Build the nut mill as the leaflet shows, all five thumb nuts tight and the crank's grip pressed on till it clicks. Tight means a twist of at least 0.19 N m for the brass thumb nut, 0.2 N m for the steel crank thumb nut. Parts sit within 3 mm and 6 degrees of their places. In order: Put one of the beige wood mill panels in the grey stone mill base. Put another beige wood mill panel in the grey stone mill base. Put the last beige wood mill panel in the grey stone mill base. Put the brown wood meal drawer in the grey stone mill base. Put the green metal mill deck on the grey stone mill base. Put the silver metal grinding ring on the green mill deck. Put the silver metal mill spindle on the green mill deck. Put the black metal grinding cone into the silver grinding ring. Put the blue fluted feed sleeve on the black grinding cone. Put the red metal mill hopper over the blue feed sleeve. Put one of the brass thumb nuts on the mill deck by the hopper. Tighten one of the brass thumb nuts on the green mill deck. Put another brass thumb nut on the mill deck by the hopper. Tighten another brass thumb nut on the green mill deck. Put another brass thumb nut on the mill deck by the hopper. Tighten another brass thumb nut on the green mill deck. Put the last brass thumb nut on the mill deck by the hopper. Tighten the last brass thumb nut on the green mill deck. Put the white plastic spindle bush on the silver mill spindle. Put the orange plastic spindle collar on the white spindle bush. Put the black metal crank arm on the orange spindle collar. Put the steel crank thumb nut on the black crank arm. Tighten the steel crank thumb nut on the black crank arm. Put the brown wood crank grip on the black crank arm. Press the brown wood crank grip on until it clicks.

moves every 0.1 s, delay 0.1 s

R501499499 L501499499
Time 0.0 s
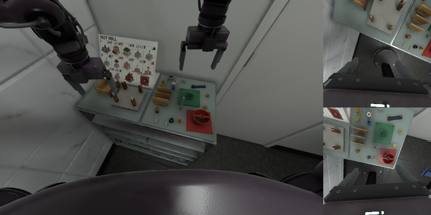C555 R534569339500600500600500505110e579494276 L441582320500600500600500505110e397503259

R501498498 L501497499
R500493498e498494502 L500493499e501493502
R500486498e498487502 L500486498e501486502
R501480499e498482502 L500480498e501481502
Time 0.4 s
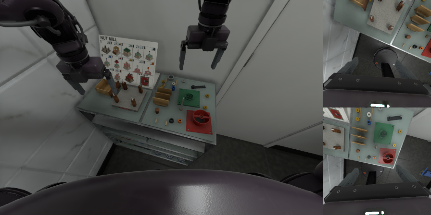C555 R533568339500600500600500505110e579495276 L441582320500600500600500505110e397503259

R501476499e497479501 L501476498e502479502
R501474499e496478501 L501474499e503478502
R501477499e497480502 L501477499e502479502
R500480499e498481502 L501480499e502480503
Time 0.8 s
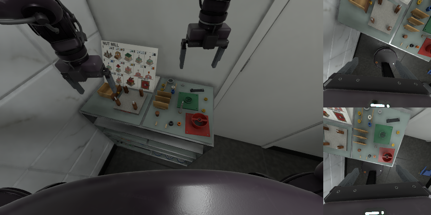C555 R534567339500600500600500504110e578495276 L441581320500600500600500505110e397503259

R500480499e498481502 L501480499e502480503
R501480499e498481502 L500479499e502480502
R501480498e498481502 L500479498e501480502
R501480498e498481502 L501480498e501480502
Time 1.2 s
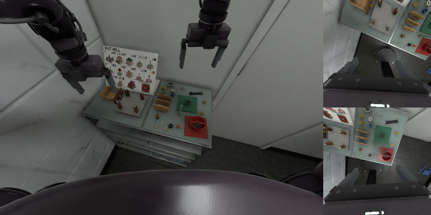C555 R534567339500600500600500505110e578494276 L441581320500600500600500505110e397503259

R500480498e498481503 L501480498e502480503
R500480499e498481503 L500480499e502480503
R501480499e498481503 L500480499e501480503
R501480499e498480502 L501480499e502480503
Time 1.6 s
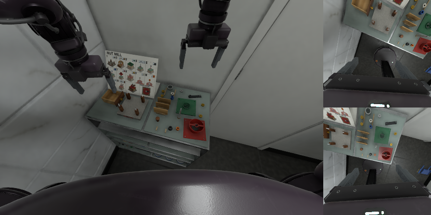C555 R533567339500600500600500505110e578495276 L441581320500600500600500505110e397503259

R501482498e499481503 L501481498e501480503
R501487498e500484504 L501487498e501483504
R501494498e499492504 L501494499
hold
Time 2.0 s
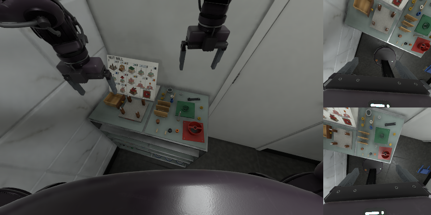C555 R534569339500600500600500505110e579495276 L441583320500600500600500505110e397503259

R500499499 L500499499
hold
hold
hold
